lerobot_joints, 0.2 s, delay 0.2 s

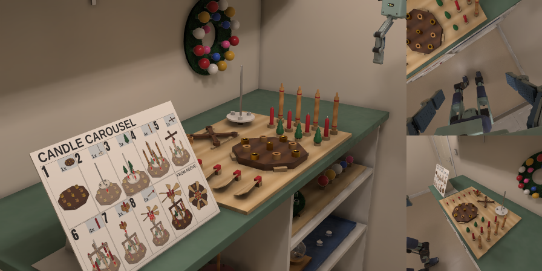R joints -31 5 -56 107 5 70 -26, 397 -145 322, 0 0 -100, 0 -100 0, 138. Torso joints 415. Base. Camera -473 1157 649, 75 -56 -35, -60 -80 0
{"j1.pos": -31.4, "j2.pos": 5.2, "j3.pos": -56.1, "j4.pos": 106.7, "j5.pos": 4.6, "j6.pos": 70.5, "j7.pos": -26.1, "grip.pos": 100, "t1.pos": 415.2, "forward.pos": 0.0, "left.pos": 0.0, "turn_left.pos": 0.0}

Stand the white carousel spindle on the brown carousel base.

{"j1.pos": -31.0, "j2.pos": 6.1, "j3.pos": -56.2, "j4.pos": 106.3, "j5.pos": 5.4, "j6.pos": 70.6, "j7.pos": -26.8, "grip.pos": 100, "t1.pos": 415.2, "forward.pos": 7.9, "left.pos": -4.7, "turn_left.pos": 0.8}
